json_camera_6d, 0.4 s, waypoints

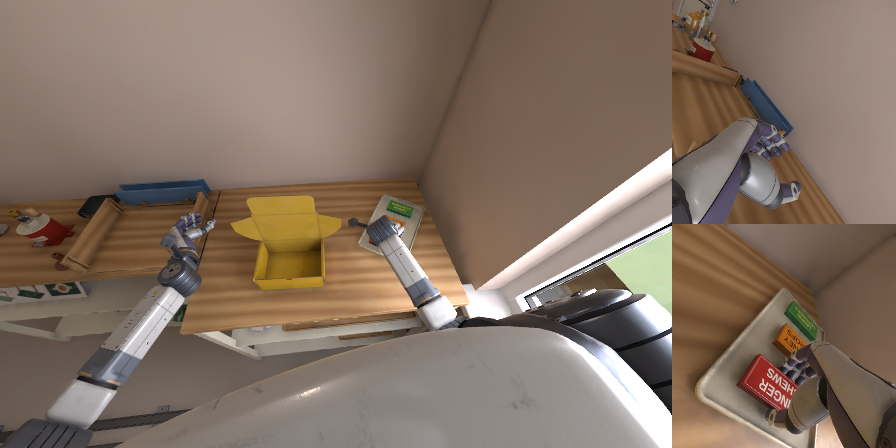R 189 66 849, 12 64 75, 45 -71 54, 48, tips 15 14 125, 21 77 126, 4 76 126, -13 75 122, -27 75 109. L -418 -16 711, 32 -57 75, 94 26 -20, 44, tips 15 -17 125, 21 -76 125, 4 -76 126, -13 -77 121, -27 -79 109. Base. Head -18 53. Camera 740, 0 -60 -80
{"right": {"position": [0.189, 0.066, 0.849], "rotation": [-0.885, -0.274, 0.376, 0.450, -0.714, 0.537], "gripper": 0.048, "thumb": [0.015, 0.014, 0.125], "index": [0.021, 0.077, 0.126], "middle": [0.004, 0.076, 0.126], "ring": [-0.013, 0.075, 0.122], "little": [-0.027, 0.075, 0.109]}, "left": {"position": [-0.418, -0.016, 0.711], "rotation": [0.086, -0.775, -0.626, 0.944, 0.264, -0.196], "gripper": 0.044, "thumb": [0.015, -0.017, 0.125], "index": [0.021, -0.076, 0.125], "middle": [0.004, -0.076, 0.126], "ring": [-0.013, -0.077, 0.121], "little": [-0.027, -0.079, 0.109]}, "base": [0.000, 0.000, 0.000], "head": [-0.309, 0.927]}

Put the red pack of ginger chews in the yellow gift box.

{"right": {"position": [0.189, 0.065, 0.848], "rotation": [-0.887, -0.274, 0.372, 0.446, -0.715, 0.539], "gripper": 0.031, "thumb": [0.015, 0.024, 0.124], "index": [0.021, 0.072, 0.125], "middle": [0.004, 0.074, 0.125], "ring": [-0.012, 0.074, 0.122], "little": [-0.027, 0.072, 0.109]}, "left": {"position": [-0.418, -0.015, 0.710], "rotation": [0.086, -0.775, -0.626, 0.944, 0.264, -0.196], "gripper": 0.044, "thumb": [0.015, -0.017, 0.125], "index": [0.021, -0.076, 0.125], "middle": [0.004, -0.076, 0.126], "ring": [-0.013, -0.076, 0.122], "little": [-0.027, -0.079, 0.109]}, "base": [0.000, 0.000, 0.000], "head": [-0.310, 0.927]}
